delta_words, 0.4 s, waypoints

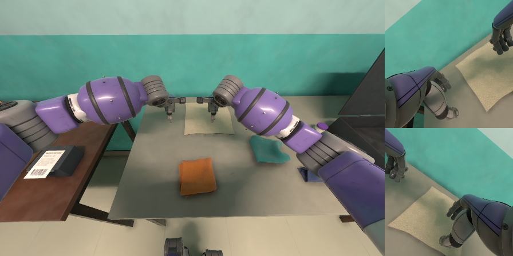R 90 407 439, 0 100 1, 0 -1 100, 50, tips 15 14 124, 21 79 125, 4 79 126, -13 80 122. L -97 407 439, 0 100 1, 0 1 -100, 50, tips 15 -15 124, 21 -79 125, 4 -79 125, -13 -80 121. Base. Head 0 49. Camera 520, 0 75 66, 100 0 0

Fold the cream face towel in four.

R right 0 close 1t500500500i500500500m500499500r500500500 L right 0 close 1t500500500i500500500r500500500 B553442500
